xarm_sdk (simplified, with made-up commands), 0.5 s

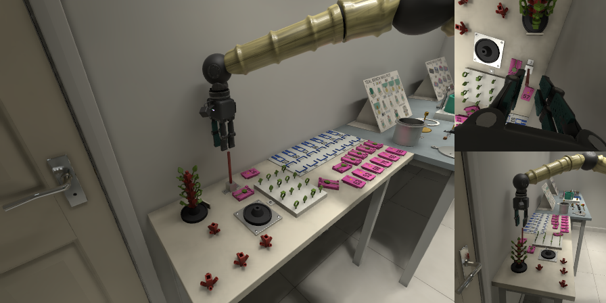R 942 95 202, -1 0 -100, 100 -5 -1, 30. Camera 400 473 506, 72 -52 -46, -61 -79 -7
arm.set_servo_cartesian([941.8, 95.0, 202.2, -179.4, 0.1, 86.9])
arm.set_gripper_position(231)

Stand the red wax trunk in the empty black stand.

arm.set_servo_cartesian([941.4, 95.5, 191.8, -180.0, 0.0, 86.9])
